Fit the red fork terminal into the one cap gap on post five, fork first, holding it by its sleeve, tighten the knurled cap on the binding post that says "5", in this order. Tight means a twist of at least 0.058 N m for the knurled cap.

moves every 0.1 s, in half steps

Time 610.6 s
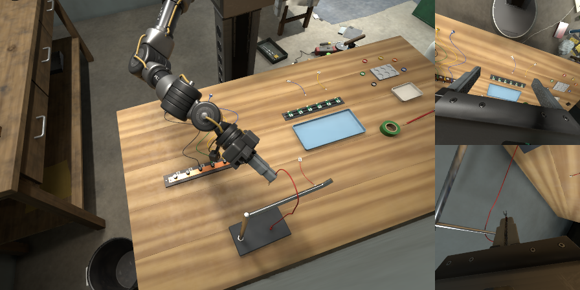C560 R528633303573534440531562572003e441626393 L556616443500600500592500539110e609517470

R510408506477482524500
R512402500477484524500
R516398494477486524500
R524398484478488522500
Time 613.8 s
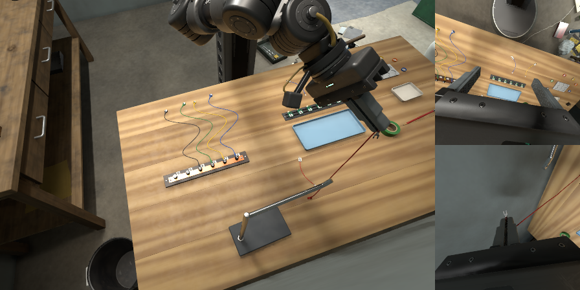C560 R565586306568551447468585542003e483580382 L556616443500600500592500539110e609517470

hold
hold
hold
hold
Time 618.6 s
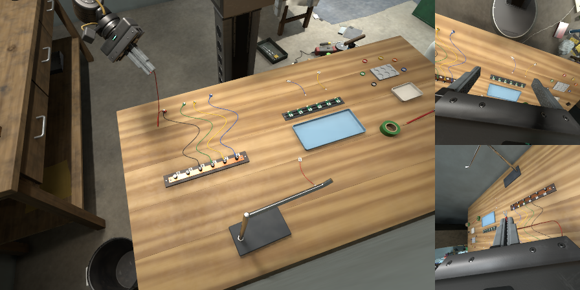C560 R449617373563563455423557472003e380579465 L556616443500600500592500539110e608516469

R502614500530484523500
R504612498528486523500
R504612494527486525500
R506612492524486523500
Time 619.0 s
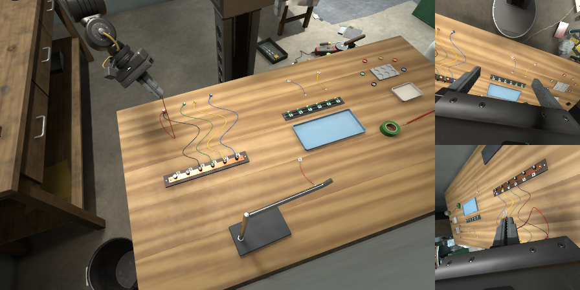C560 R450640373556579475418550474003e383582449 L556616443500600500592500539110e609517470

R506614490521488524500
R508614486516490522500
R510612480512490520500
R513608474510492518500
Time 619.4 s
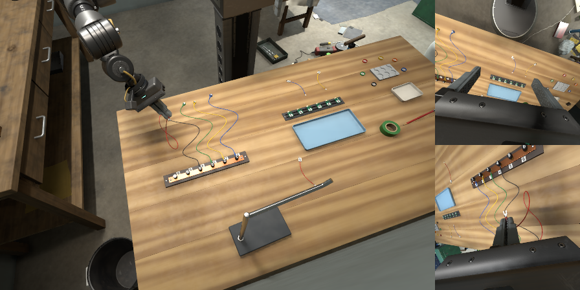C560 R451662369546588489413542473003e389592432 L556616443500600500592500539110e609517470

R519598460506494514500
R525582441504496510500e554554421
R532560419502498506500e566550417
R538538403500498504500e576538416
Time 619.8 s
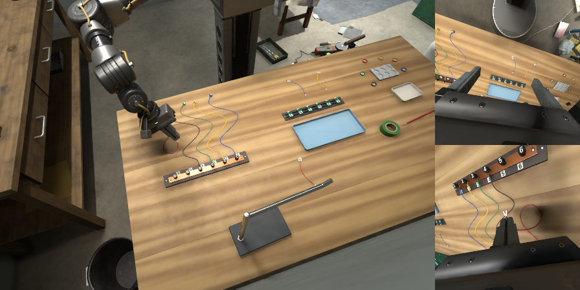C560 R456678357541591494412538471003e399603417 L556616443500600500592500539110e609517470

R540524397e584532418
R538510395e590516420
R534502403e589496428
R528498415
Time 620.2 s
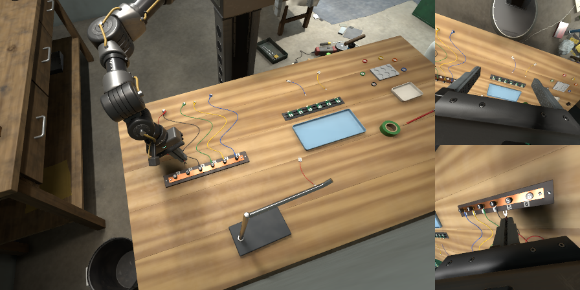C560 R463680337541591494412538471003e417607401 L556616443500600500592500539110e608517470

R519496436
R511496462
R500496494e498490502
R490502524
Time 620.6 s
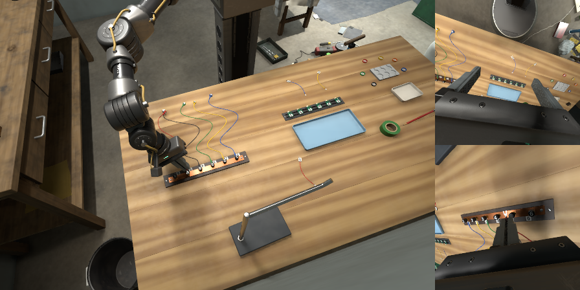C560 R465680332540591493412537471003e426605394 L557616443500600500592500539110e609517470

R483510544
R481520552
R485528544
R491530530
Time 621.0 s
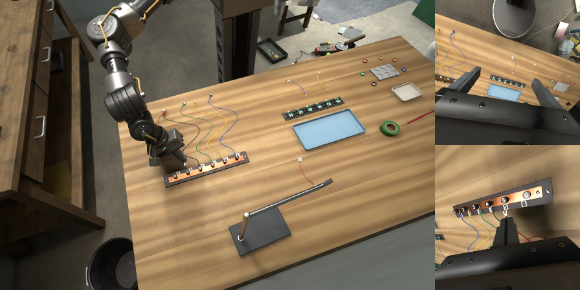C560 R462685341541591493412537471003e416607401 L556616443500600500592500539110e609517470

R496524516
R498516508
hold
hold
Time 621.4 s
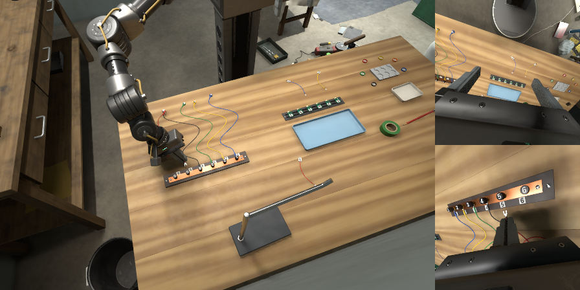C560 R462687342541591493412537471003e414609403 L556616443500600500592500539110e609517470

R500500500
hold
hold
hold
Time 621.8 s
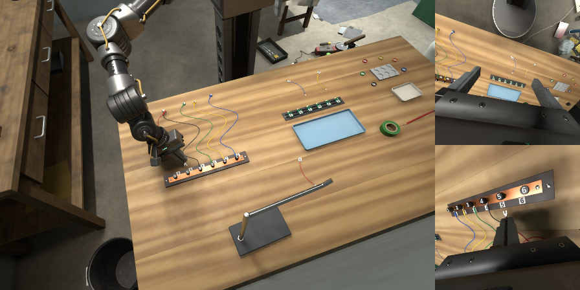C560 R461688342541591493412537471003e414609403 L556616443500600500592500539110e609517470

hold
hold
hold
hold
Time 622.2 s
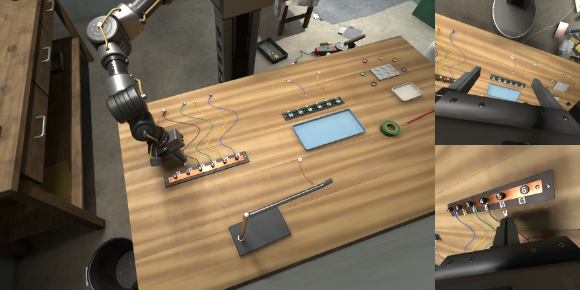C560 R461688342541591493412537471003e414609403 L556616443500600500592500539110e609517470

hold
hold
hold
hold
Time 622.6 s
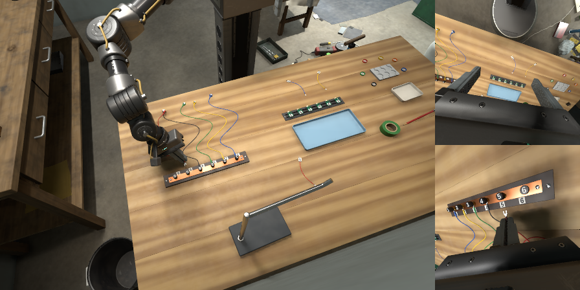C560 R461688342541591493412537471003e414609403 L556616443500600500592500539110e609517470

hold
hold
hold
hold
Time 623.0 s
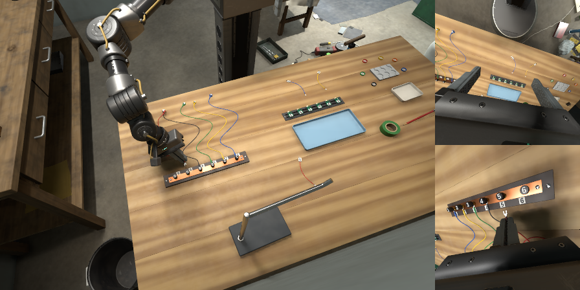C560 R461688342541591493412537471003e414609403 L556616443500600500592500539110e609517470

hold
hold
hold
hold
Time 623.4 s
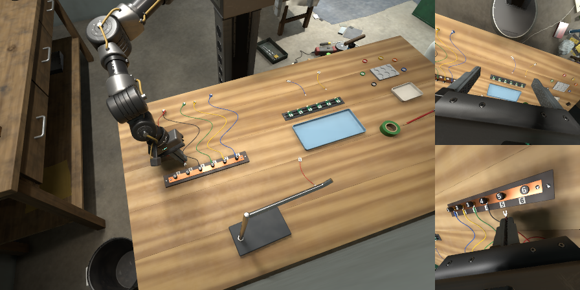C560 R461688342541591493412537471003e414609403 L556616443500600500592500539110e609517470

hold
hold
hold
hold
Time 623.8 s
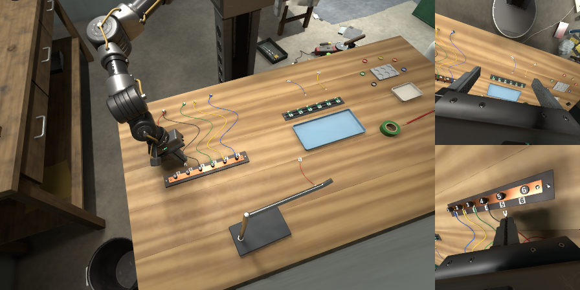C560 R461688342541591493412537471003e414609403 L556616443500600500592500539110e609517470

hold
hold
hold
hold
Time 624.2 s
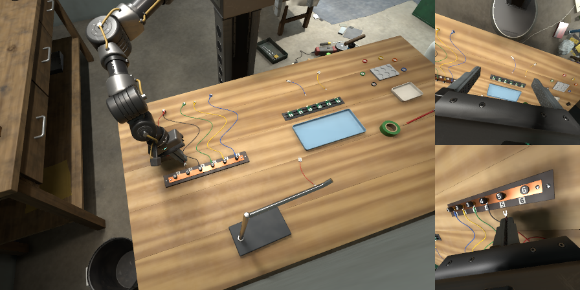C560 R461688342541591493412537471003e414609403 L556616443500600500592500539110e609517470

hold
hold
hold
hold
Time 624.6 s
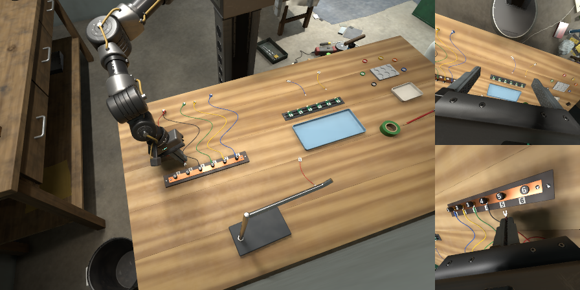C560 R461688342541591493412537471003e414609403 L556616443500600500592500539110e609517470

hold
hold
hold
hold
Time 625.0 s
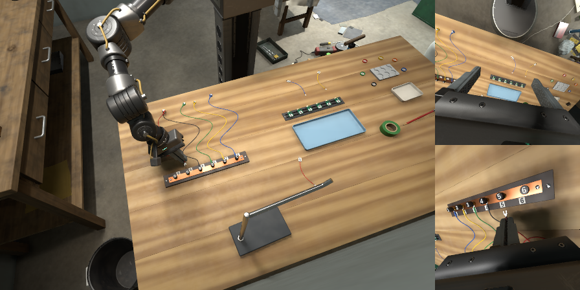C560 R461688342541591493412537471003e414609403 L556616443500600500592500539110e609517470

hold
hold
hold
hold
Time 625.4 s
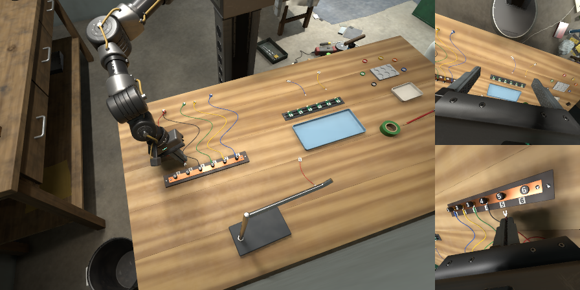C560 R461688342541591493412537471003e414609403 L556616443500600500592500539110e609517470

hold
hold
hold
hold
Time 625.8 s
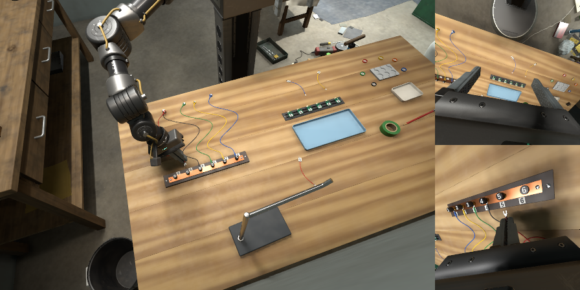C560 R461688342541591493412537471003e414609403 L556616443500600500592500539110e609517470

hold
hold
hold
hold
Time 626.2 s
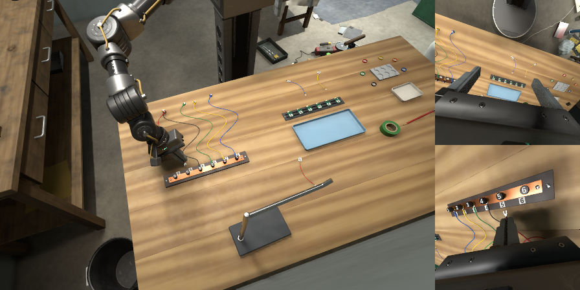C560 R461688342541591493412537471003e414609403 L556616443500600500592500539110e609517470

hold
hold
hold
R502502496
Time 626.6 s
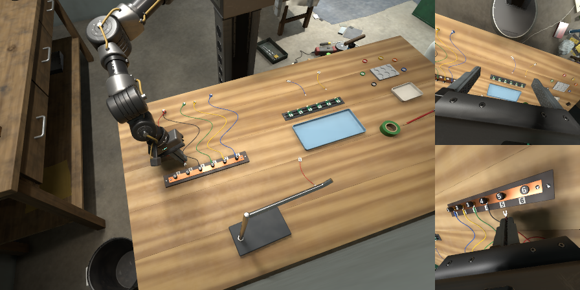C560 R461688342541591493412537471003e414609403 L556616443500600500592500539110e609517470

R504504492500502500500
R508506486
R508506482
R506506482
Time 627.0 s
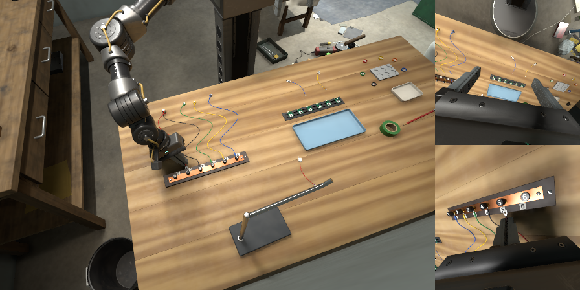C560 R463689339541591493412537472003e417609401 L556616443500600500592500539110e609517470

R506506486
R504504490
hold
hold
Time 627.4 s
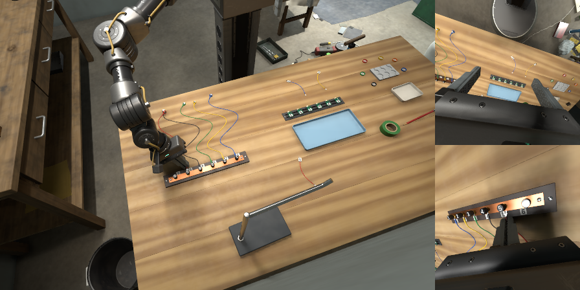C560 R463690337541591493412537472003e420610399 L556616443500600500592500539110e609517470

hold
hold
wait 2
R502498498
R502498496
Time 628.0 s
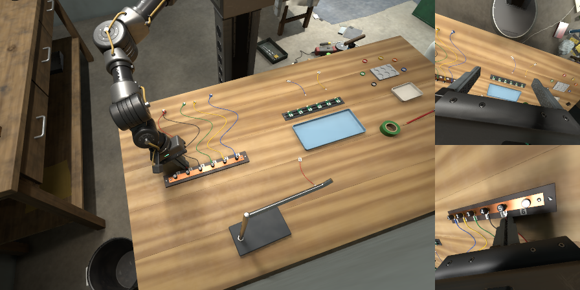C560 R463689337541591493412537472003e420610399 L556616443500600500592500539110e609517470

R502500494
R502500492
R504500492
R504498490
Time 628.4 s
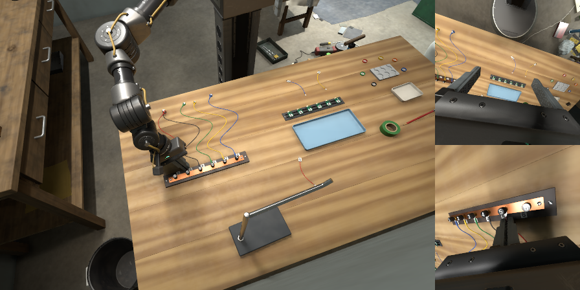C560 R464690335541591493412537472003e421610398 L556616443500600500592500539110e609517470

R504498490
R504498492
R502500494
hold
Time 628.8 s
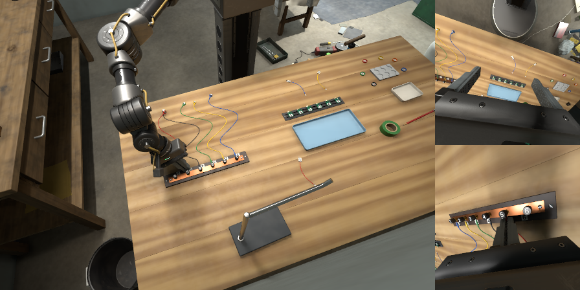C560 R464689334541591493412537472003e423610397 L556616443500600500592500539110e609517470

hold
hold
R504500498498514498500
R504502498498522498510
R504502498498518500507
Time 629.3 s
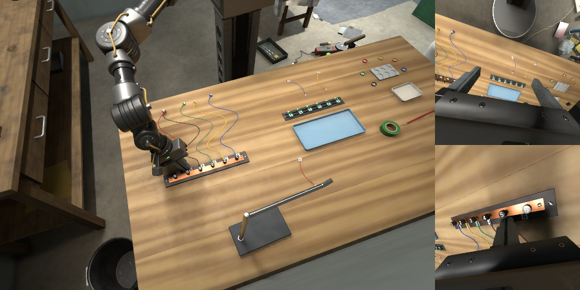C560 R465689334541591490410538478003e421611399 L556616443500600500592500539110e609517470

R502502498500508500500
hold
R500498500
R498492500
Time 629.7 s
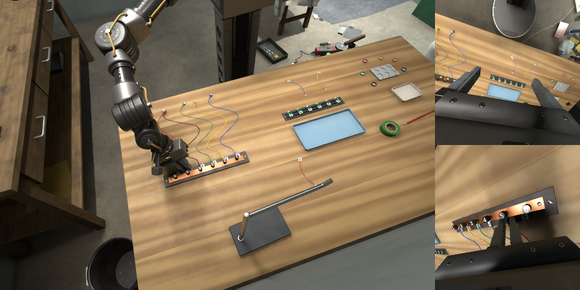C560 R465690334540591489409538481010e420611399 L556616443500600500592500539110e609517470

R494486502500498502507
R488476504500494508500
R486472504500488512509
R492478500500482518500
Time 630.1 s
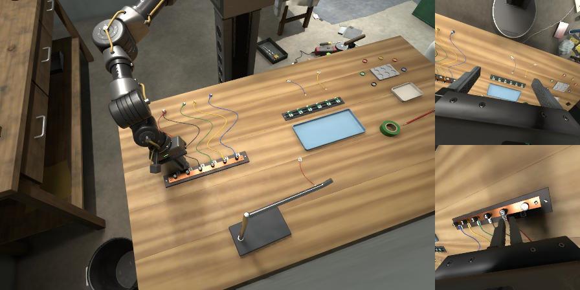C560 R463686334537592490409534478010e420608398 L556616443500600500592500539110e609517470

R500486494502478524510e545470467
R508492490503474528500e561466457
R512494486503474530512e569466461
R512498486503474530500e575470460
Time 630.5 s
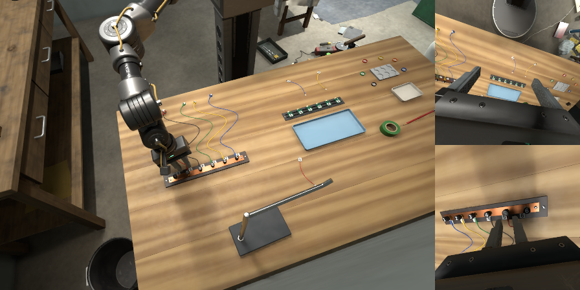C560 R464684333521598496409518463022e430602391 L556616443500600500592500539110e608517470

R510498486501474528500e571468463
R508498486501474526500e567472473
R508502488500478524500e563476475
R506510492500486516500
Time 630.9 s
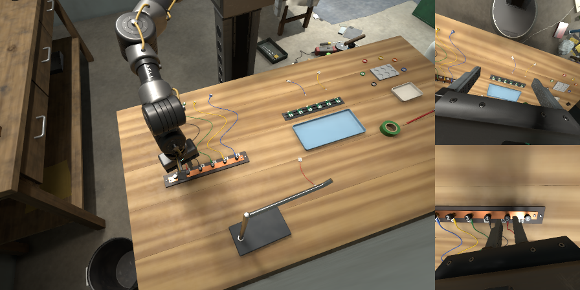C560 R465684330504600499415503448022e444597385 L556616443500600500592500539110e608517469

R502516496500494510500
R500518500500498504500
R500514500e506500500
hold
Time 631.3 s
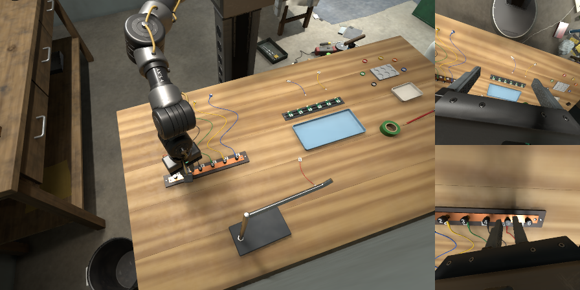C560 R465687329500600499416500445022e448597384 L556616443500600500592500539110e609517470

hold
hold
R500500500
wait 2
R500500500500500500478
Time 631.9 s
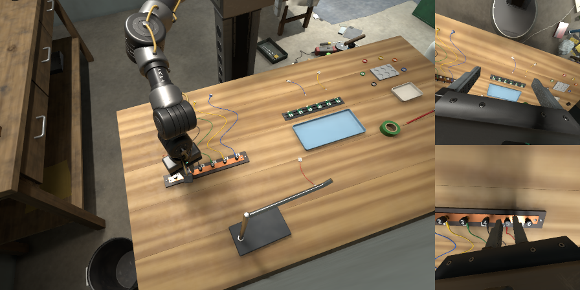C560 R465687329500600499416500445022e448597384 L556616443500600500592500539110e609517470

hold
hold
hold
hold
hold
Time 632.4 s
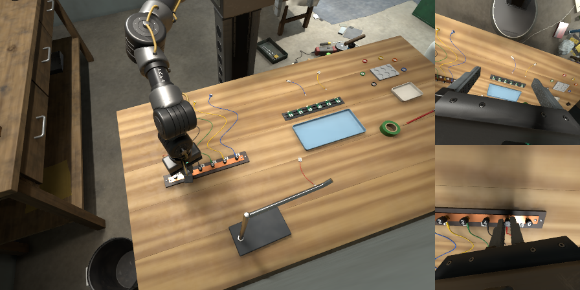C560 R466687329500600499416500445013e448597384 L556616443500600500592500539110e609517470

R500500500500524500500
R500500500500566500500
R500500500500600500500e502504502
R500500500500614500500e504496500
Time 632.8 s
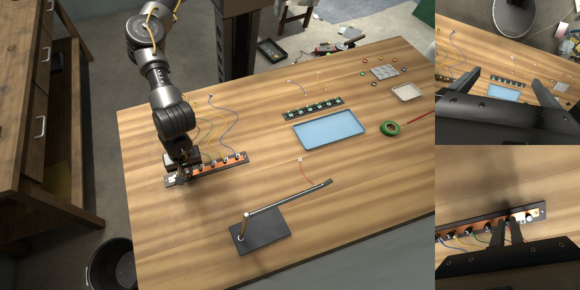C560 R466687329500600499402500480013e448598384 L556616443500600500592500539110e609517470

R500500500500616500500
R500500500500618500500e502502502
R500500502500616500500e500496500
R500500502500616500500
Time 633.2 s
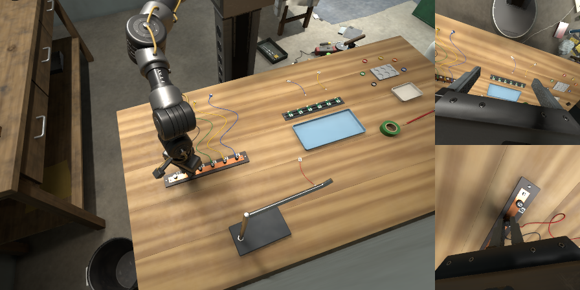C560 R465687329500600500418500557013e448598384 L556616443500600500592500539110e609517470

R500500500500616500500e502502500
R500500500500618500500
R502500500500618500500e504500500
R502500500500618500500e502498502
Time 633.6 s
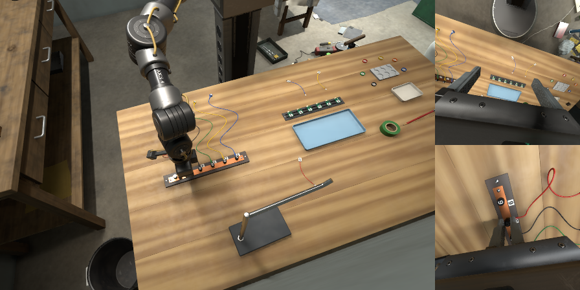C560 R465687329499600500484500599013e449598384 L556616443500600500592500539110e609517470

R502500500500616500500e502496502
R502500500500616500500
R502500500500616500500e502500498
R502500500500618500500e500496502
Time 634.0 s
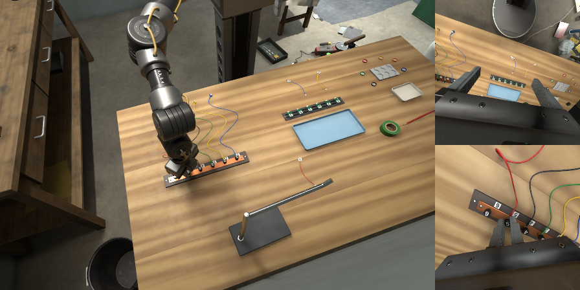C560 R465687329500600501559500581013e449598384 L556616443500600500592500539110e609517470

R502500500500618500500
R500500498500618500500e500500502
R500500498500616500500
R500500498498616500500e496498500
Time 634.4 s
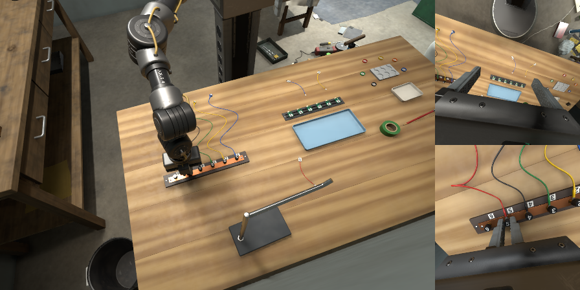C560 R465687330500600501599500513013e449599384 L556616443500600500592500539110e609517470

R500500498498616500500
R500500498498616500500
R500500498498592500500
R500500498500552500500
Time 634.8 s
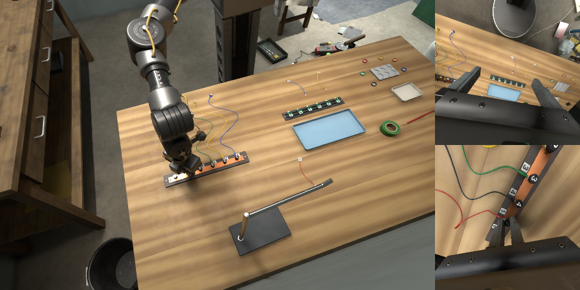C560 R466687330500600500582500442013e448600384 L556616443500600500592500539110e608517469

R500500498500516500510
hold
hold
hold
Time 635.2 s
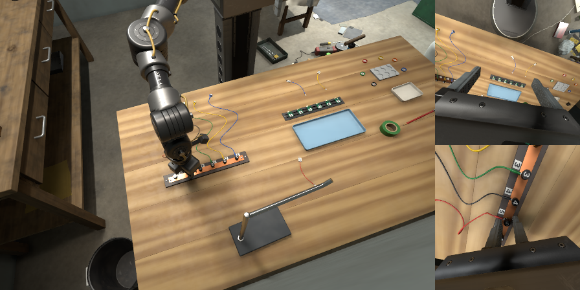C560 R466687329500600500577500436023e449601384 L556616443500600500592500539110e609516470

R500500500500476500500
R500498502500432500500e498484500
R500498502500396500500
R500500502500384500500
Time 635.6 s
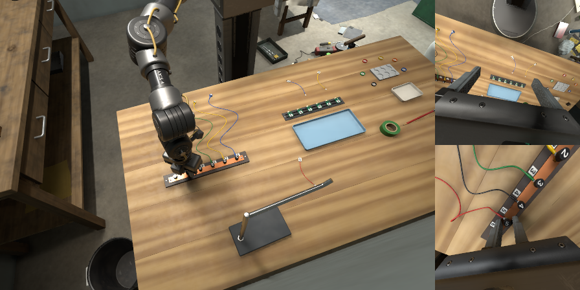C560 R466687329500600500595500470023e449598384 L556616443500600500592500539110e609517470

R500500500500382500500
R500500500500380500500
R500498500500380500500e504474496
R500500500500382500500
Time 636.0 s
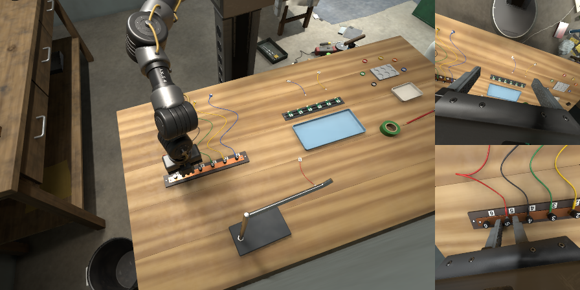C560 R465687329500600500587500549023e449595384 L556616443500600500592500539110e609517470

R500498500500382500500
R500500500500380500500e502492502
R500500500500380500500
R500500500500382500500e498504498
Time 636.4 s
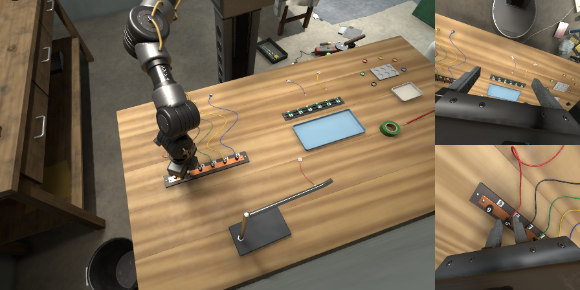C560 R465687329500600500523500597023e450592383 L556616443500600500592500539110e609517470

R500498500500382500500
R500500502500382500500e498498500
R500498500500380500500e500498500
R500500500500382500500
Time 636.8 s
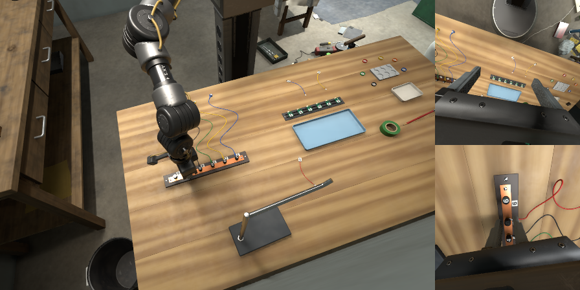C560 R466687329500600500445500583023e450592384 L556616443500600500592500539110e609517470

R500500500500382500500e498504498
R500498500500382500500
R500500500500382500500e498506502
R500500500500380500500
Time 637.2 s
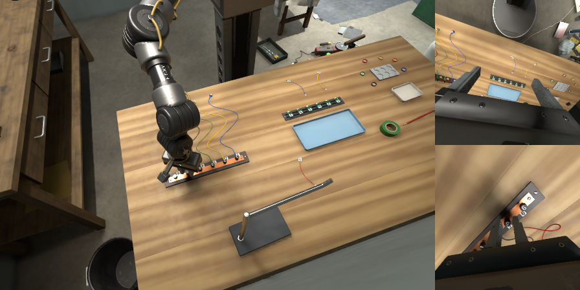C560 R466687329500600500401500517023e450592384 L556616443500600500592500539110e609517470

R500500502500382500500e496502500
R500498500500380500500
R500500500500382500500e498506500
R502500500500382500500
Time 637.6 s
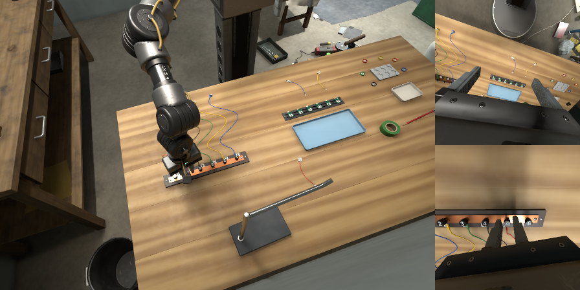C560 R466687329500600500420500440023e449592384 L556616443500600500592500539110e609517470

R500500502500382500500e496500500
R500498500500380500500e498500498
R500500502500382500500
R502500500500382500500
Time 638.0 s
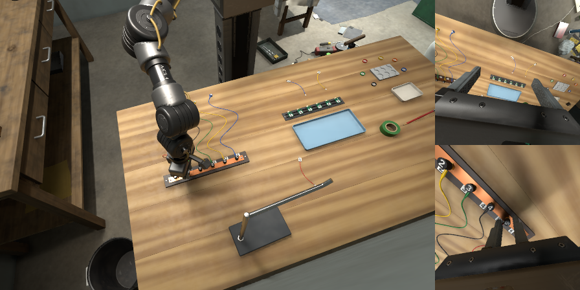C560 R465687329500600500489500401023e449592384 L556616443500600500592500539110e609517470

R500500500500406500500
R500498500500448500500
hold
hold
